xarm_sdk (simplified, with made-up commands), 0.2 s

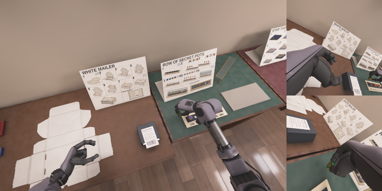R 452 -336 107, -1 1 -100, 80 60 0, 12, tips 15 34 124, 22 61 125, 5 60 124, -12 43 56, -28 40 51. L 369 171 236, 8 -90 -43, -95 -19 23, 48, tips 15 -15 124, 23 -78 125, 5 -78 125, -11 -40 66, -27 -38 59. Base. Head -17 60. Camera 223 -20 877, 47 -15 -87, -30 -96 0
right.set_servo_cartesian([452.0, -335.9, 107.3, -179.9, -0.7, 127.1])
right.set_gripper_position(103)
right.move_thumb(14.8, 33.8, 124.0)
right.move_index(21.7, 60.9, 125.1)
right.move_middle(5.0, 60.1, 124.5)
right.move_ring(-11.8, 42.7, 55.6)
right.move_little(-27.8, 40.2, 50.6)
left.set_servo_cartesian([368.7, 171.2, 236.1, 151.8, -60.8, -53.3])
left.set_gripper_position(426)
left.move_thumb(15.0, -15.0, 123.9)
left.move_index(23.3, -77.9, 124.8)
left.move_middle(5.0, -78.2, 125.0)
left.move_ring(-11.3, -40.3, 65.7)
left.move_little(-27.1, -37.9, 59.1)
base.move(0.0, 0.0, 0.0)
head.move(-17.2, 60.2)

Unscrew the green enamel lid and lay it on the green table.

right.set_servo_cartesian([450.3, -338.1, 114.3, -179.8, -0.6, 122.3])
right.set_gripper_position(0)
right.move_thumb(16.8, 46.9, 119.9)
right.move_index(20.7, 52.4, 122.6)
right.move_middle(5.0, 55.5, 122.4)
right.move_ring(-11.6, 42.2, 55.9)
right.move_little(-27.4, 39.7, 51.1)
left.set_gripper_position(423)
left.move_thumb(15.1, -14.8, 123.9)
left.move_index(23.5, -77.9, 124.8)
left.move_middle(5.0, -78.0, 125.0)
left.move_ring(-11.6, -40.7, 65.5)
left.move_little(-27.1, -37.9, 59.2)
base.move(0.0, -0.2, 0.0)
